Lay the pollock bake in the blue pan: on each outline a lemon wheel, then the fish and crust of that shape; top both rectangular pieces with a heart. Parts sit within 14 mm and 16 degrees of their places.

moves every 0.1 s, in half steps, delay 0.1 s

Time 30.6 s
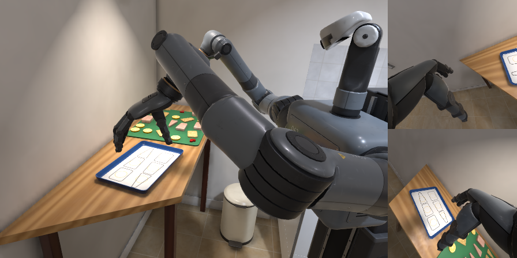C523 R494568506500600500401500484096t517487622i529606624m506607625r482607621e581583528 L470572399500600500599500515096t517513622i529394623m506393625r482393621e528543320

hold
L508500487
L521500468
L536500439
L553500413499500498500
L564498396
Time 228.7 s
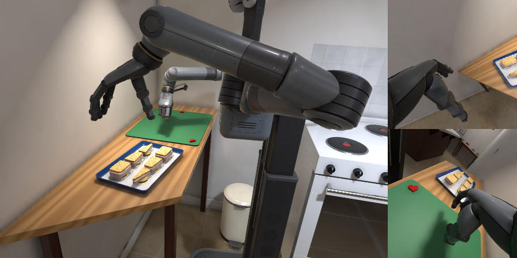C523 R470625578499600500479499402025t517518608i527575609m506544575r487541566e560568604 L460553396500600500600500490096t517513622i529394623m506393625r482393621e562531362

R521502630501536497500e527500493
R520500628502536499500e518496496
R522502628502534499500e510496499
R522502628502534499500
R519500626502536499500
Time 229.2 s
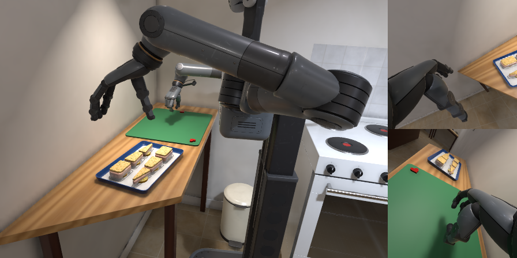C523 R476625613500600499448499415025t517518608i527575609m506544575r487541566e567568603 L460553396500600500600500490096t517513622i529394623m506393625r482393621e563531362

R520500628502536499500
R521504626502536499500e473498507
R520510622502534499500e458494512
R516518611502530499500
R513530595502526499500
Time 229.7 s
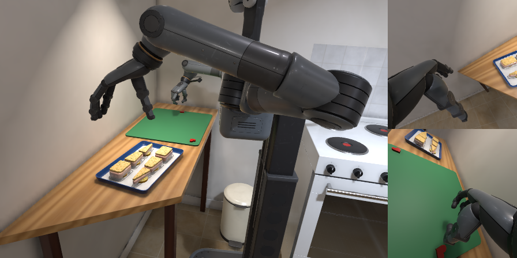C523 R481626646500600499423499436025t517518608i527575609m506544575r487541566e561568604 L460553396500600500600500490096t517513622i529394623m506393625r482393621e562531362

R510542566504520499500
R505548539503512497500
R502540518
hold
hold
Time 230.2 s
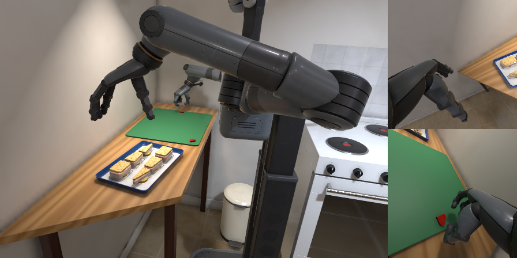C523 R484636663500600499414500449025t517518608i527575609m506544575r487541566e548572604 L460553396500600500600500490096t517513622i529394623m506393625r482393621e562531362

hold
hold
R501524496501498502500
R502546493501496502500
R503548495
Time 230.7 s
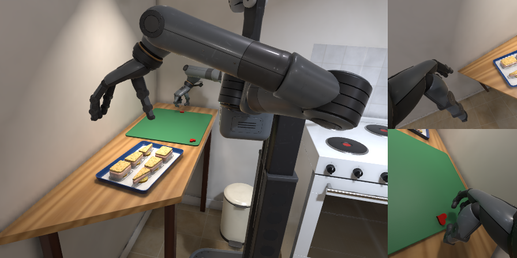C523 R484638662500600500414500448025t517518608i527575609m506544575r487541566e548573604 L460553396500600500600500490096t517513622i529394623m506393625r482393621e562531362

R500534500
R500524500
R499512498
hold
R502504499
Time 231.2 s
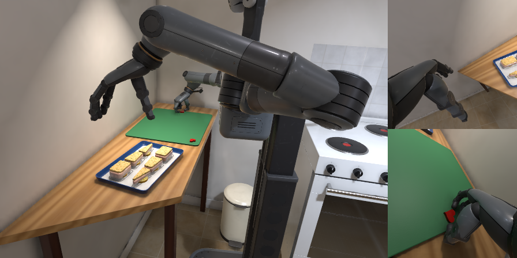C523 R484646662499600500415500447025t517518608i526574609m506544575r487541566e544577603 L460553396500600500600500490096t517513622i529394623m506393625r482393621e562531362

hold
Rt500501500
Rt500503500i500498501
Rt500505500i500495501
Rt500505500
Ri500495500
Ri500495500
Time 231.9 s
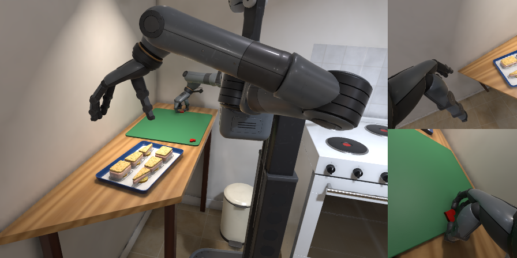C523 R484646661499600500415499447018t517522608i526570609m506544575r487541566e544577603 L460553396500600500600500490096t517513622i529394623m506393625r482393621e563531362

R503504501t500498500i500499500
Rt500500499i500498499m500500498r500500499
Rt500501499i500498499m500500497r500500497
Rt501504499i500496499
R500500500m500500497r500500497
R500496500t500503500m500500497r500500497
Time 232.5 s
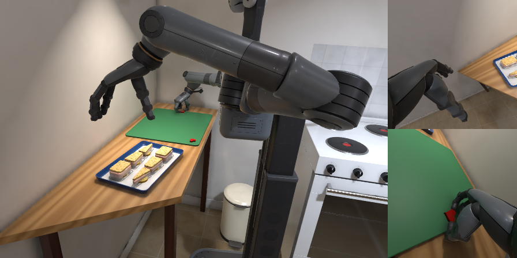C523 R484646662499600500415500447017t517523607i526568608m506544572r487541564e544577603 L460553396500600500600500490096t517513622i529394623m506393625r482393621e562531362

R498486501m500500497
R498474501i500496499m500500497r500500497
R500456500
R502446499t501503499m500500497r500501498
R500460500
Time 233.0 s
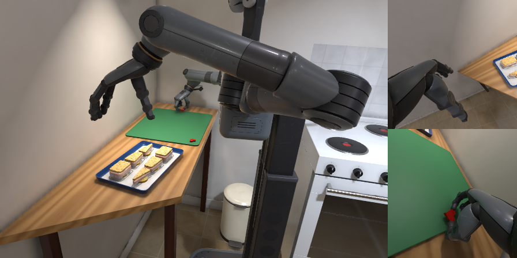C523 R484643662500600500415500447016t517523608i526568608m506544568r487541560e547575604 L460553396500600500600500490096t517513622i529394623m506393625r482393621e562531362

hold
hold
hold
R500500500
hold
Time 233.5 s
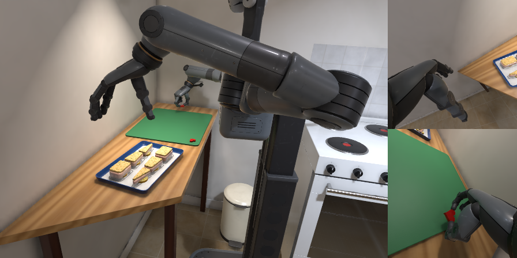C523 R484636662500600500415500447016t517524608i526568609m506544566r487542559e549573604 L460553396500600500600500490096t517513622i529394623m506393625r482393621e562531362

R502498499
R502498499
hold
hold
R496482487e520486504
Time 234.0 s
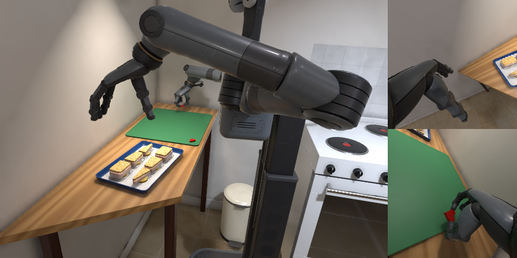C523 R484636662500600500415500447016t517524608i526568609m506544566r487542559e550573604 L460553396500600500600500490096t517513622i529394623m506393625r482393621e562531362

R490466465499498498500
R481466431498496501500
R472476400498494501500
R467486382500492500500
R462492376498492501500e551490489
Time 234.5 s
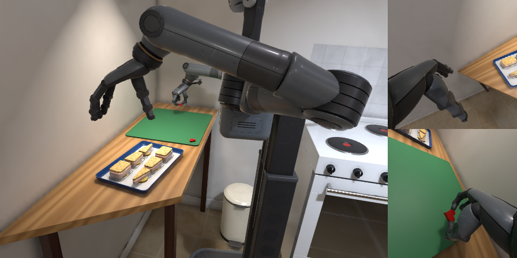C523 R480630648500600500417500445016t517524608i526568609m506544566r487542559e562569604 L460553396500600500600500490096t517513622i529394623m506393625r482393621e562531362

R462498374498492501500e535490492
R460500370498492501500e525494494
R460500370499492503500e514494497
R462500374498492501500e503492501
R461498372498492501500e491490505
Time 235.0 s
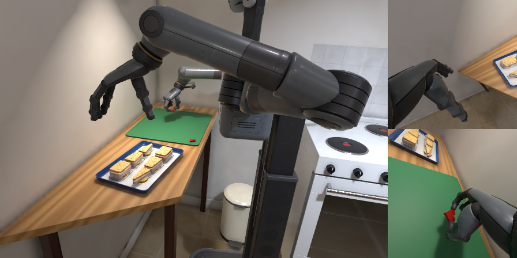C523 R471629618501600500420501440016t517524608i526568609m506544566r487542559e570567602 L460553396500600500600500490096t517513622i529394623m506393625r482393621e562531362

R462498374498494501500e484488508
R463500373498492501500e470490510
R462500374499492503500e460492512
R461500372499492503500
R461498372498492501500
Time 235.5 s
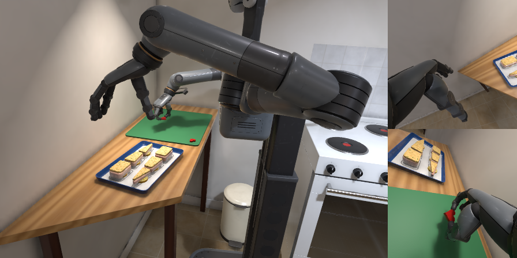C523 R460629580501600500425501434016t517524608i526568609m506544566r487542559e564563604 L460553396500600500600500490096t517513622i529394623m506393625r482393621e562531362

R461498372498492501500
R462498374498492501500
R461500372499492503500
R461500372499492503500
R461500372500492500500
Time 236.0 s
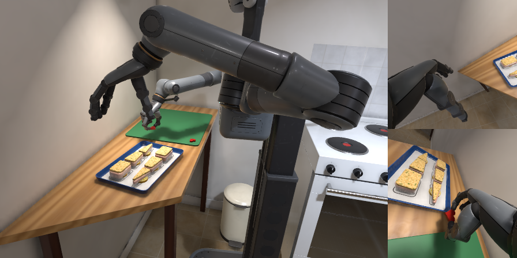C523 R450629546501600500430500429016t517524608i526568609m506544566r487542559e545573604 L460553396500600500600500490096t517513622i529394623m506393625r482393621e562531362

R462498374500494500500
R461498372499494503500
R463500371499492503500
R464500375500492500500i500495499r500501499
R464500375500492500500
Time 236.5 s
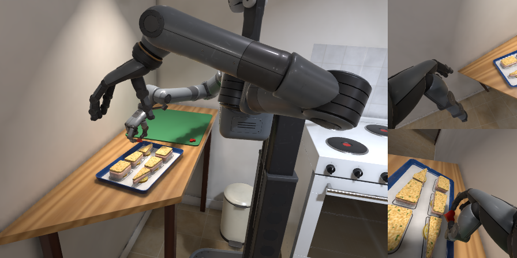C523 R440629511500600500435500424015t517524608i526567608m506544566r487542559e521591591 L460553396500600500600500490096t517513622i529394623m506393625r482393621e562531362

R466502381498492501500
R469506388498494501500
R472514406499496503500
R479522427499496503500
R488532460
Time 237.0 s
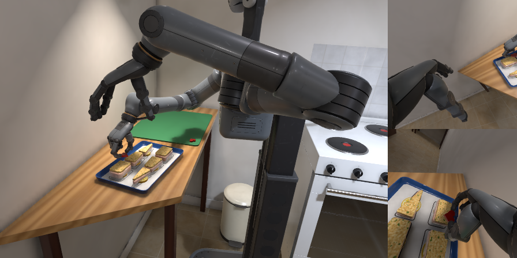C523 R431630480500600500440501420015t517524608i526566609m506544566r486543558e500597570 L460553396500600500600500490096t517513622i529394623m506393625r482393621e562531362

R496536487
R501530502
R499514504
R499506504
R500506500
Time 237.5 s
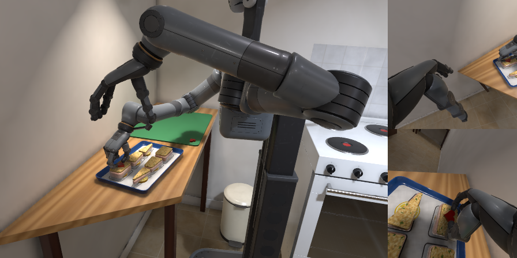C523 R429637475500600500440500420015t517524608i526567609m506544566r486543558e499600565 L460553396500600500600500490096t517513622i529394623m506393625r482393621e562531362

hold
hold
R499502503i500497499
Rt500501500i500499500
R499500503t500499500i500501500
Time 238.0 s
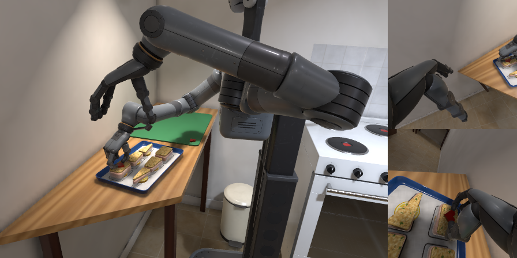C523 R429637475500600500440500420015t517524607i526567609m506544566r486543558e499600565 L460553396500600500600500490096t517513622i529394623m506393625r482393621e562531362

R501498502t500498500i500501500
Rt500497500i500502500
R501496502t500497500i500503500
Rt500495500i501506500m500500501r500499501
Rt500497500m500500505r500499504
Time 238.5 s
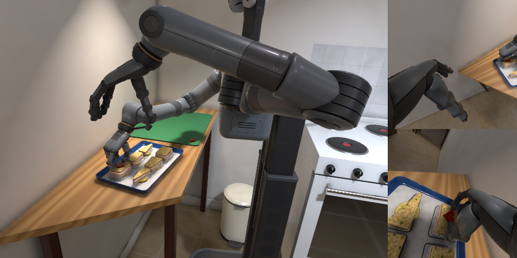C523 R429637475500600500440500420019t517522607i526569609m506544566r486543558e499600565 L460553396500600500600500490096t517513622i529394623m506393625r482393621e562531362

Rm500500506r500499505
Rm500500506r500499506
Rm500500504r500499505
Rm500500503
R499500503
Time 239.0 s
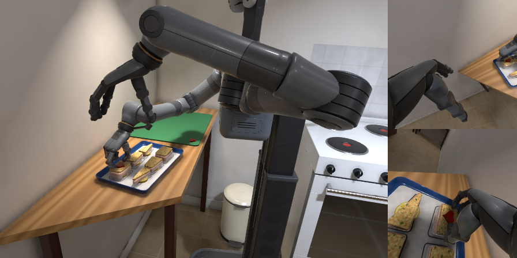C523 R429636475500600500440500420024t517519607i526574609m506544573r487541565e499600565 L460553396500600500600500490096t517513622i529394623m506393625r482393621e562531362

Rr500500501
hold
hold
R500496500 L500496500
R500488500e501488497 L500486500e500488500
R500474500e501474497 L500474500e500472500
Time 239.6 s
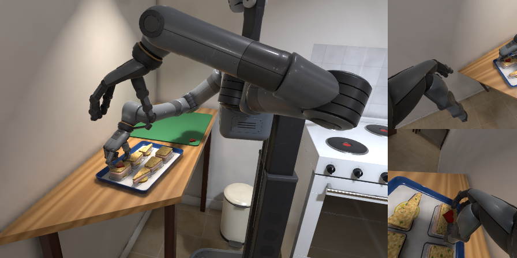C523 R429636475500600500440500420024t517519607i526574609m506544574r487540567e499600565 L460553396500600500600500490096t517513622i529394623m506393625r482393621e562531362

R500462500e499462498 L500462500e503460501
R501452502e498458501 L503452501e498458501
R501448502e496456501 L503448501e497458499
R500452500e497456499 L500452500e497458499
R500458500e499458498 L500458500e500458500
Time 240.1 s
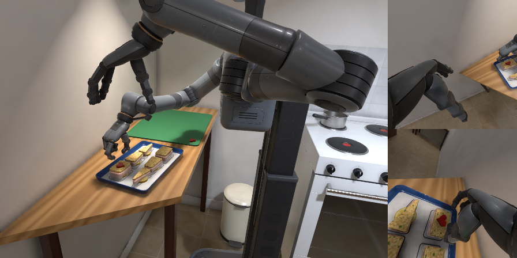C523 R429626475500600500440500420024t517519607i526574609m506544574r487540567e499590565 L460542396500600500600500490096t517513622i529394623m506393625r482393621e562521362

R500460500e499460498 L500460500e500458500
R500460500e499460498 L500460500e500460500
R500460500e499458498 L500460500e500460500
R500458500e500456500 L500458500e500458500
R500458500e500456500 L500458500e500456500
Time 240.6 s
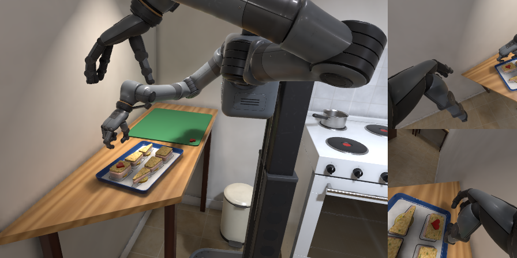C523 R429614475500600500440500420024t517519607i526574609m506544574r487540567e499579565 L460531396500600500600500490096t517513622i529394623m506393625r482393621e562510362

R500456500e500456500 L500456500e500456500
R500456500e500456500 L500456500e500456500
R502462499e502458499 L500462500e503456501
R502474499e504464499 L500474500e505462503
hold
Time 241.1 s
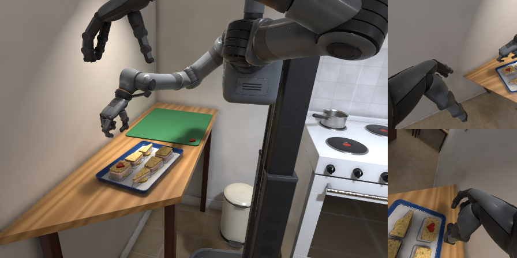C523 R429603475500600500440500420024t517519607i526574609m506544574r487540567e499567565 L460519396500600500600500490096t517513622i529394623m506393625r482393621e562498362

hold
hold
hold
L501498502
R501498504500498500500t500502500i500498499
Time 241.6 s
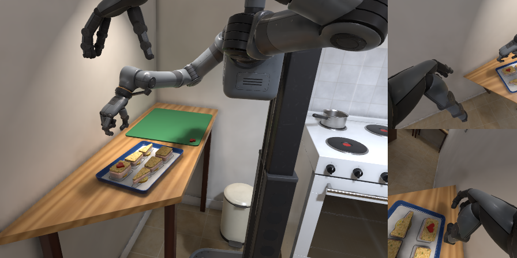C523 R429602475500600500440500420024t517519607i526574609m506544574r487540567e499565565 L460518396500600500600500490096t517513622i529394623m506393625r482393621e563496362

R514498516500490500500i500497499
R530498534500480500500i500498500
R553498558500466500500i500499500
R571498578500454500500 L501498502
R583498588500448500500
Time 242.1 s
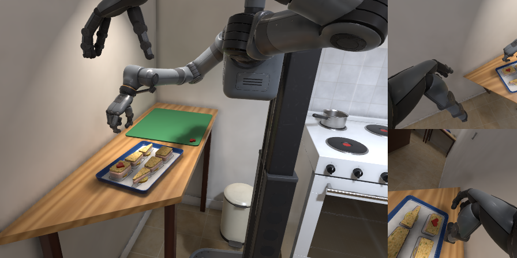C523 R435602482500600500453500412021t517521607i526572609m506544574r487540567e503562573 L460518396500600500600500490096t517513622i529394623m506393625r482393621e563496362

R589500595500444500500
R590500596499442498500
R590500596499440498500
R590498596499440498500
R590498596499440498500
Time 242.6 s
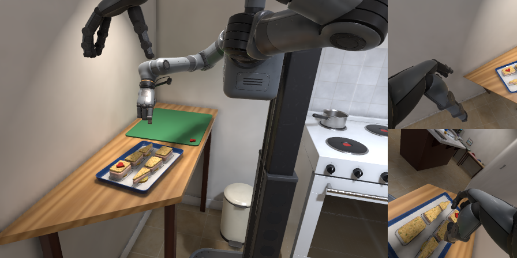C523 R458602507499600500502500400021t517521607i526572609m506544574r487540567e518549594 L460518396500600500600500490096t517513622i529394623m506393625r482393621e562496362

R589500595501440497500
R591500596502440499500
R591502596502440499500
R589506595499442498500
R586526591499444498500
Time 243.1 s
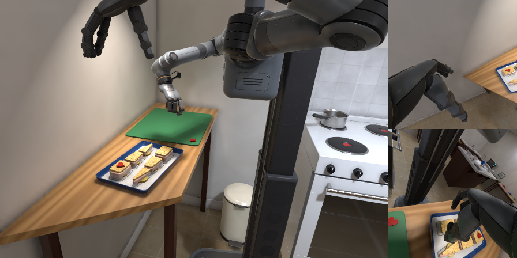C523 R482602532499600500554501416021t517521607i526572609m506544574r487540567e533533605 L460518396500600500600500490096t517513622i529394623m506393625r482393621e562496362

R579550583501450497500
R563578567502458499500
R546598550502470499500
R530602532502480499500
R518592517502490499500
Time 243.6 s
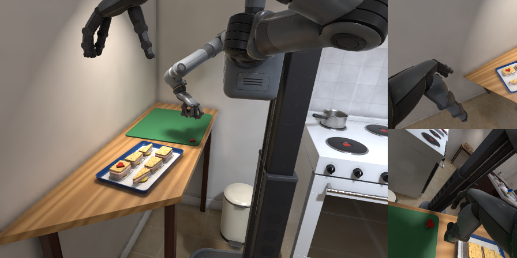C523 R500617552500600499583500445021t517521607i526572609m506544574r487540567e542529607 L460518396500600500600500490096t517513622i529394623m506393625r482393621e562496362

R509578508502496499500
R504560501500498500500
R502534499
hold
hold
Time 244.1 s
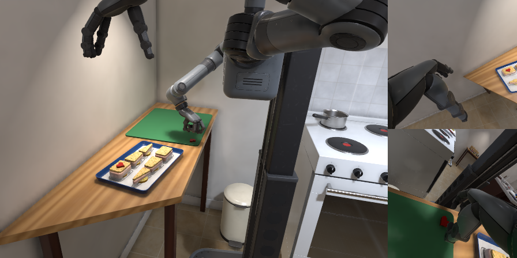C523 R503636554500600499586499449021t517521607i526572609m506544574r487540567e542540603 L460518396500600500600500490096t517513622i529394623m506393625r482393621e562496362

hold
R499522498
R497544497502498499500
R497548497
R497536499
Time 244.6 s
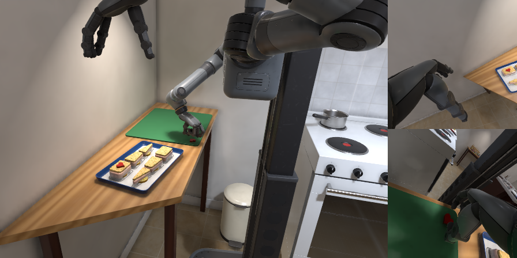C523 R502642554501600500586500450021t517521607i526572609m506544574r487540567e541544602 L460518396500600500600500490096t517513622i529394623m506393625r482393621e562496362

R500522500
R500512500
hold
hold
R500500500
hold
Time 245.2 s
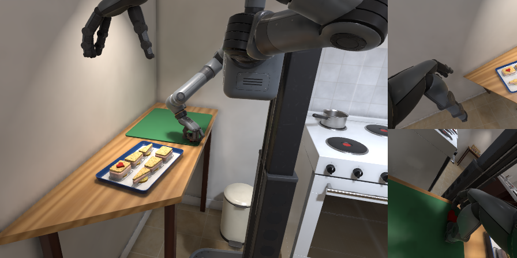C523 R502646554500600500586500450021t517521607i526572609m506544574r487540567e540548600 L460518396500600500600500490096t517513622i529394623m506393625r482393621e562496362

Rt500502500i500497500
Rt500504500i499495500
Rt500504500
Rt500503500i499495500
Rt500502500i499495500
Rt500498500i500499500
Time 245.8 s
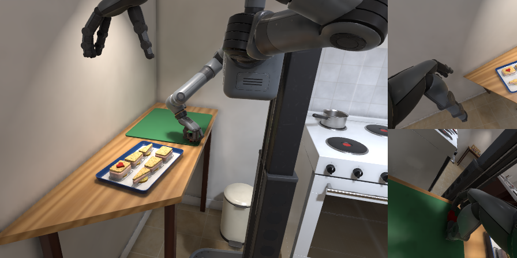C523 R502646554500600500586500450014t517524608i526566609m506544574r487540567e540548600 L460518396500600500600500490096t517513622i529394623m506393625r482393621e562496362

Rt501501499i500498499m500500499r500500499
Rt501502499m500500497r500500497
Rt501505499i500496499
R500498500t500504499m500500497r500500497
R500496500m500500497r500500497
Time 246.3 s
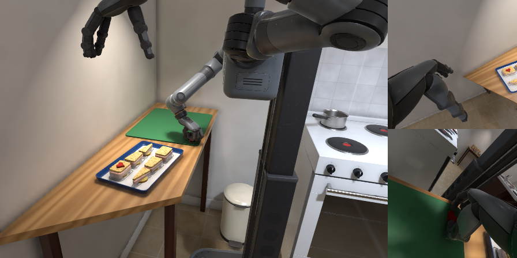C523 R502646554500600500586500450013t518525607i526565609m506544572r487541564e540548600 L460518396500600500600500490096t517513622i529394623m506393625r482393621e562496362

R500488500i500496498m500500497r500500497
R500476500m500500497r500500497
R500458500m500500497r500500497
R500446500
R500462500t501503499i500496499m500500498r500501498
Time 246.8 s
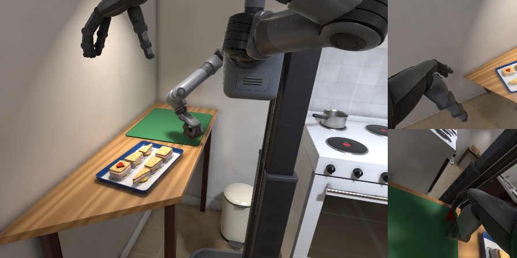C523 R502639554500600501586500450012t517526608i526565609m506544567r487541559e541545602 L460518396500600500600500490096t517513622i529394623m506393625r482393621e562496362

hold
hold
hold
hold
R494488494498508501500
R489476487498520501500
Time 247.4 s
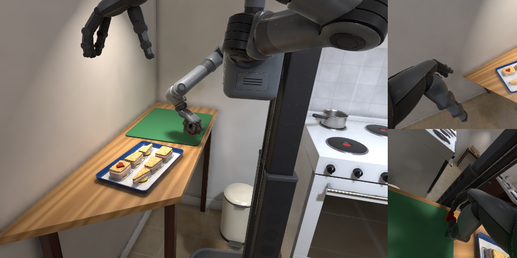C523 R502636554500600500586500450012t517526608i526565609m506544566r487542558e541541603 L460518396500600500600500490096t517513622i529394623m506393625r482393621e562496362

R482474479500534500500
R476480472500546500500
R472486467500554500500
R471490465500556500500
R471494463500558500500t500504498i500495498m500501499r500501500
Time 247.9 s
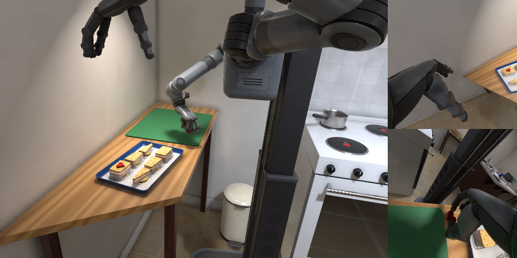C523 R497631547500600500565500424012t517526608i526564609m506544566r487542558e543539604 L460518396500600500600500490096t517513622i529394623m506393625r482393621e562496362

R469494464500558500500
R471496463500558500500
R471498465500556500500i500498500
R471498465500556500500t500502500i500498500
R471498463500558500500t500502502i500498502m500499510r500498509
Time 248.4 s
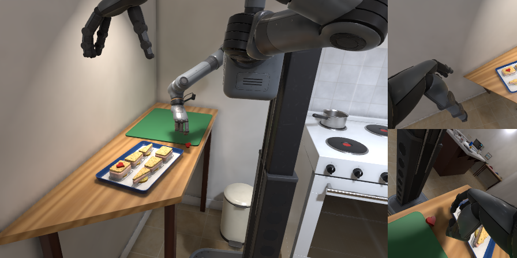C523 R489630538500600500517500401006t517530606i525560607m506545565r487542558e547540604 L460518396500600500600500490096t517513622i529394623m506393625r482393621e562496362

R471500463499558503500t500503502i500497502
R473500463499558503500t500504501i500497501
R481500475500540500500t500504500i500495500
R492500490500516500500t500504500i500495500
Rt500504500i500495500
